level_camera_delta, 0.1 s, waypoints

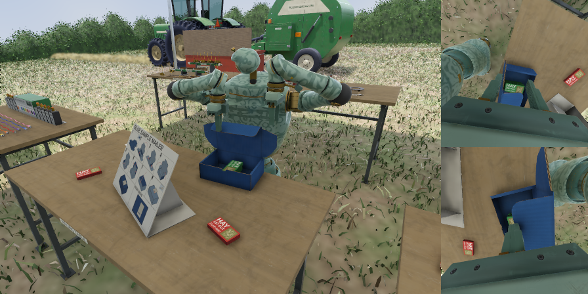R -22 391 1043, -1 100 -1, 47 2 88, 0. L 207 339 979, -1 100 -2, -47 -2 -88, 51. Base. Camera 623, -2 42 91, 100 4 0

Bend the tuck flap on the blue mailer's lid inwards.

R500485500500500500500 L500500500501500499500 B500499500
